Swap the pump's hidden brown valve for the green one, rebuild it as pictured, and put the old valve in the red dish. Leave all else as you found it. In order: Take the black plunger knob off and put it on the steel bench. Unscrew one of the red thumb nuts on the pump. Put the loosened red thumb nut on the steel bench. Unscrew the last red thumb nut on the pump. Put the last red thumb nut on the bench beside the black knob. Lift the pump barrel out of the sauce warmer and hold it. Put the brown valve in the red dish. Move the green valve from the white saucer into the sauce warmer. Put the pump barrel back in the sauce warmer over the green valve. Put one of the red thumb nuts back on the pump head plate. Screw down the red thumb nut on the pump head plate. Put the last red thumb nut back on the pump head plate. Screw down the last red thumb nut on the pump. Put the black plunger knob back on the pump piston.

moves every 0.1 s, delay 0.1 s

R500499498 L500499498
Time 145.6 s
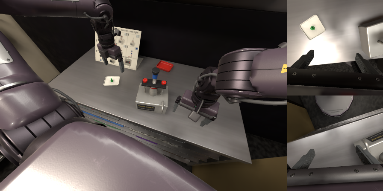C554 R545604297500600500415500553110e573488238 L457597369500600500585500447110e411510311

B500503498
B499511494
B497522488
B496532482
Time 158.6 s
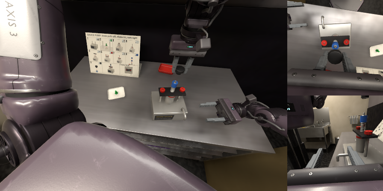C554 R565606303400504495495500600064e619559227 L534571332500600500401500510036e459494312

hold
L496495498500504500500
L492493497500511500500
L486502495501523500500
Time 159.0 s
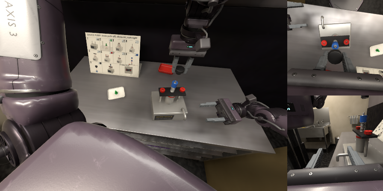C554 R565606303400504495495500600064e619559227 L534571332500600500401500513036e459493312

L479514493500535500500
L471529491500543500500
L465542489500546500500e472515516
L462550487500544500500e472525523
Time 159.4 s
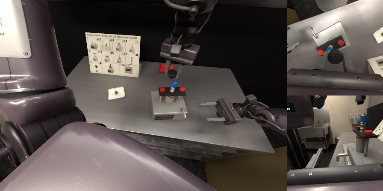C554 R565606303400504495495500600064e619559227 L526577329500600501419500558036e450493313

L463552487500542500500e474526522
L463552488500544500500e477530521
L464552487500546500500e478537523
L465553487500547500500e479542522
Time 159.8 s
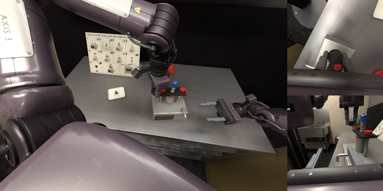C554 R565606303400504495495500600064e619559227 L510600324500600500474500597036e438505322

L465554488500547500500e480545519
L465554488500546500500e480547515
L467553488501544500500e479549511
L472550490501541500500e482548507
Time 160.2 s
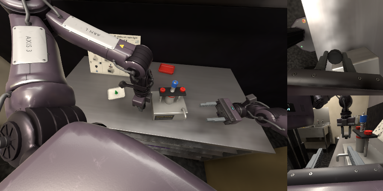C554 R565606303400504495495500600064e619559227 L494625318501600500544500590036e428525330

L479545492501538500500e486543504
L488535495501529500500e491534502
L494524498500518500500
L498517499500509500500
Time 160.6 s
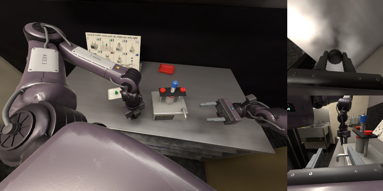C554 R566606303400504495495500600064e620559227 L485645315500600501585499553036e421543332

L500512499500503500518e505510503
L500507499
hold
hold
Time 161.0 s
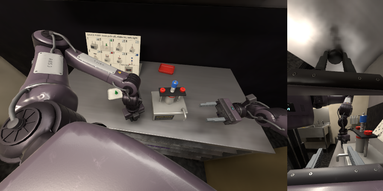C554 R565606303400504495495500600064e619559227 L485651315500600500589500546036e421548333

hold
hold
hold
hold
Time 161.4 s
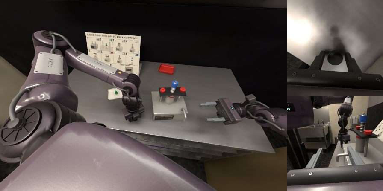C554 R565606303400504495495500600064e619559227 L485651315500600500589500546054e421548332

hold
hold
L501499499
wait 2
L500499499
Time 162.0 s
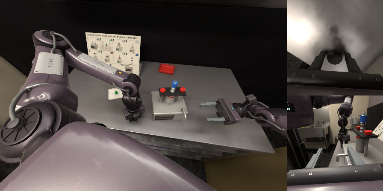C554 R566606303400504495495500600064e619559227 L485651315500600500589500546054e422548333

hold
hold
L499488499
L501476499500500500478
L507466499500501500500
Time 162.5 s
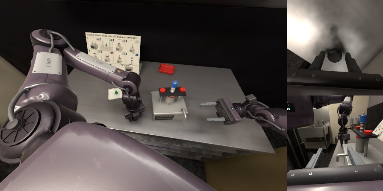C554 R565606303400504495495500600064e619559227 L485647315500600500589500546054e421547332

L514459498500502500500
L525452497500504500500e522471505
L534448497500504501500e534456505
L539447498500504501500e539449499
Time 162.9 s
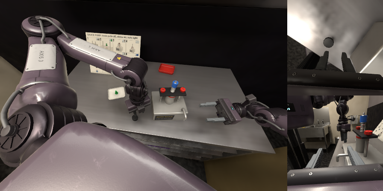C554 R566606303400504495495500600064e620559227 L494628315501600500591499542032e425538333

L541448499500504500500e538450492
L544451502500504500500e536457490
L547456506500505500500e540461486
L551464510500505500500e545468485
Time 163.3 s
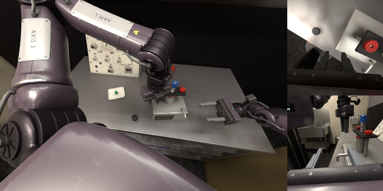C554 R565606303400504495495500600064e619559227 L513606316500600501593500537032e440517330

L555471515500505500500e549478487
L555475520500504500500e549487488
L551477523500504499500e546492487
L539484525500504499500
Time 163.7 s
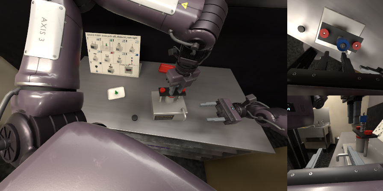C554 R565606303400504495495500600064e619559227 L537593323499600500595500530032e461506324

L525492524500504499500
L511502516
L502508507501502499500
L498507502
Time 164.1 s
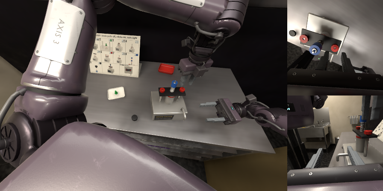C554 R565606303400504495495500600064e619559227 L547591332500600500597500525032e472505320

hold
hold
hold
hold
hold
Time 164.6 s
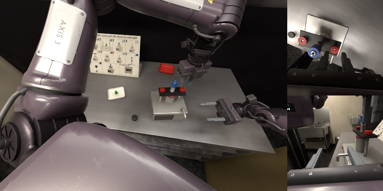C554 R565606303400504495495500600064e619559227 L547592332500600501597500524032e473506321

L497499500
hold
L497500500
hold
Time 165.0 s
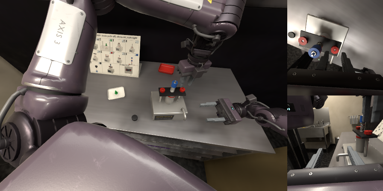C554 R565606303400504495495500600064e619559227 L547592332500600501597499524032e472506321

hold
hold
L499506499
L499512499
L498515500
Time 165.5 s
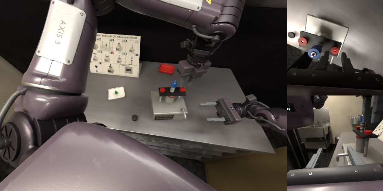C554 R565606303400504495495500600064e619559227 L547593332500600500597499524032e473506321

L498515500
L498514499
L498511499500499500480
L498506499
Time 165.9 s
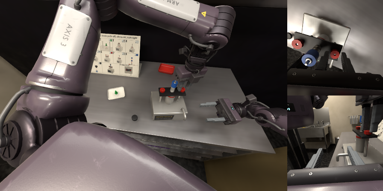C554 R565606303400504495495500600064e619559227 L547600332500600500597500524032e473509323

L498501500500500500500
hold
hold
hold
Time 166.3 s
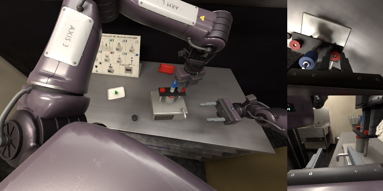C554 R565606303400504495495500600064e619559227 L546602332500600500597500525024e474510324

L498499499500498500500
L498499500500487500500
L498499500500472500500
L498499500500457500500
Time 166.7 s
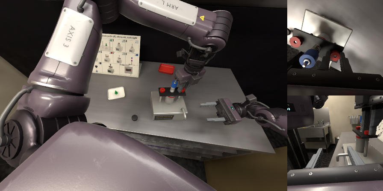C554 R565606303400504495495500600064e619559227 L546602332500600500592500538024e474511324

L498499500500447500500e503505502
L498499500500443500500e503502500
L498499499500442500500e503501499
L498499499500442500500e503500499
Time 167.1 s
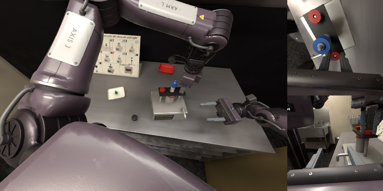C554 R565606303400504495495500600064e619559227 L546602332500600500536500593024e473513326

L498499499500442500500e503501500
L498499499500442500500e503501500
L498499499500442500500e502502500
L498499499500441500500e503501499
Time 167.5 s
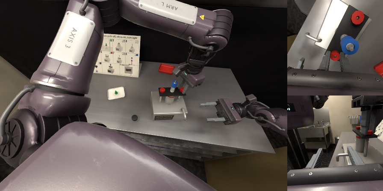C554 R565606303400504495495500600064e619559227 L547602332500600500450500586024e473513326

L498499499500441500500e503501500
L498499499500442500500e503501500
L498499499500442500500e503500499
L498499499500442500500e503502500
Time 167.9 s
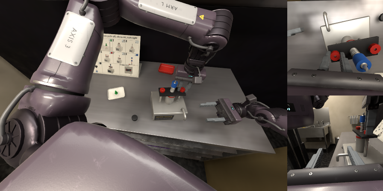C554 R565606303400504495495500600064e619559227 L547602332500600500401500514024e473513326

L498499499500442500500e503501499
L498499499500442500500e503502500
L498499499500441500500e503501500
L499499499500441500500e504501499
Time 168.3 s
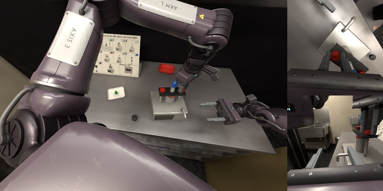C554 R565606303400504495495500600064e619559227 L546602332500600500427500432024e473513326

L499499499500442500500e504502500
L499499499500442500500e503500499
L499499499500442500500e503502500
L499499499500442500500e503501500
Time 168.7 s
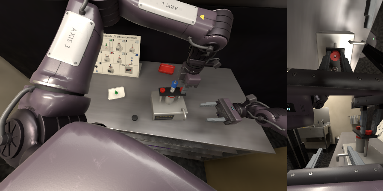C554 R565606303400504495495500600064e619559227 L547602332500600500508500400024e474513325

L499499499500444500500
L499499500500455500500e502507503
L498499500500468500500
L499499500500483500500
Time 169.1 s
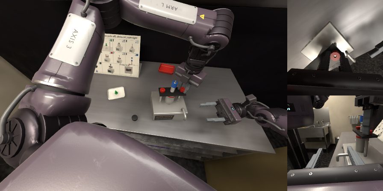C554 R565606303400504495495500600064e619559227 L547602332500600500574500433024e474514326

hold
hold
L499499500500502499510
L499499500500507499508
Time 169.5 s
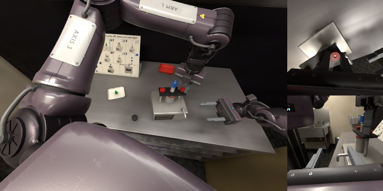C554 R565606303400504495495500600064e619559227 L547602332500600500580500440024e474515327

L499499499500527500500
L499499499500547500500e503489493
L499499499500555500500
L498499499500557500500
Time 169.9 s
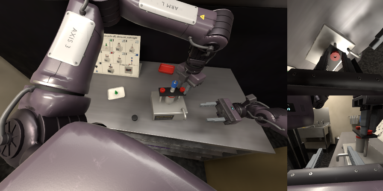C554 R565606303400504495495500600064e619559227 L547602332500600500541500409033e474513325

L498499499500557500500e503488490
L498499500500557499500
L498499500500557500500
L498499500500556500500e506488487
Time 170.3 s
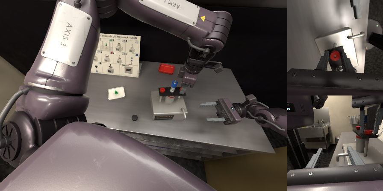C554 R565606303400504495495500600064e619559227 L547602332500600500456500410032e474507322

L499499499500556500500e504492491
L498499499500557500500
L498500499500557500500e502500499
L498500500500556499500e501504503
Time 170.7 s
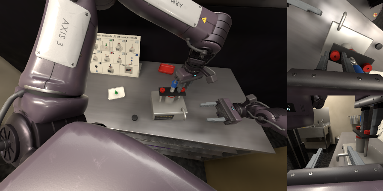C554 R565606303400504495495500600064e619559227 L546601332499600500403499476032e475503317

L499500500500556499500e502503502
L499499500500557500500e503500499
L498499499500557500500e503501500
L498499499500557500500e502502501
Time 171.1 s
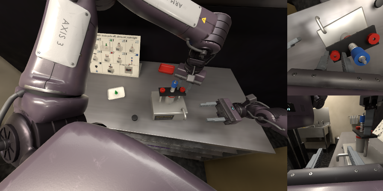C554 R565606303400504495495500600064e619559227 L547602332500600500419500559032e475503317

L498499499500557500500e503501499
L499499500500557500500e503501500
L499500500500556500500e502503502
L499500500500556499500e502503502
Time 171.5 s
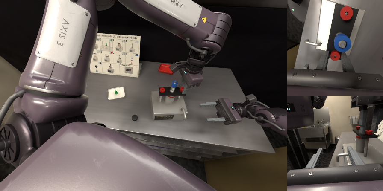C554 R565606303400504495495500600064e619559227 L547602332500600500494500600032e475503317

L498499499500557500500e502501500
L498499499500557500500e503501499
L498499499500557500500e503502500
L498499500500554500484
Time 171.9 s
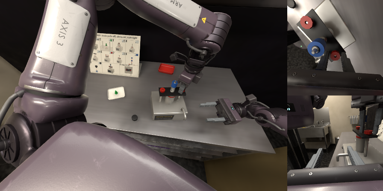C554 R565606303400504495495500600064e619559227 L547601332500600500572500569032e475503317

L499500500500544500500
L499500499500529500500
L498499499500503500500
L498499499500477500500
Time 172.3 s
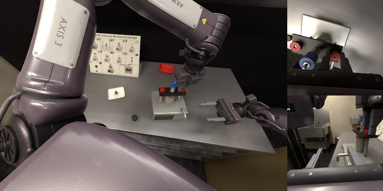C554 R565606303400504495495500600064e619559227 L547602332500600500598500521024e476501315

L498499499500458500500
L498499499500447499500
L499499499500443499500
L499499499500442499500
